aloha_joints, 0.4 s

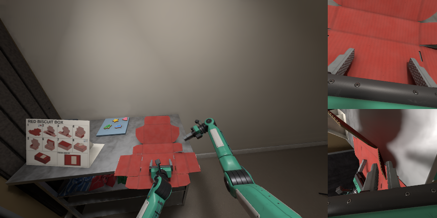R joints 42 16 -4 55 74 -102 -10, 696 -231 932, -6 85 -53, 22 -51 -83, 16. L joints 1 -6 -38 100 -45 -52 44, 569 -36 877, 90 -5 -43, -5 -100 0, 108. Torso joints 729. Base. Camera 139 -11 1544, 85 -9 -52, -11 -99 0
[0.017, -0.106, -0.665, 1.744, -0.779, -0.906, 0.768, 0.98, 0.732, 0.286, -0.074, 0.957, 1.287, -1.784, -0.173, 0.15, 0.729, 0.000, 0.000, 0.000]

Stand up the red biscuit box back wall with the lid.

[0.022, -0.106, -0.658, 1.714, -0.748, -0.926, 0.753, 0.98, 0.753, 0.305, -0.133, 0.997, 1.285, -1.843, -0.396, 0.27, 0.728, 0.000, 0.000, 0.000]
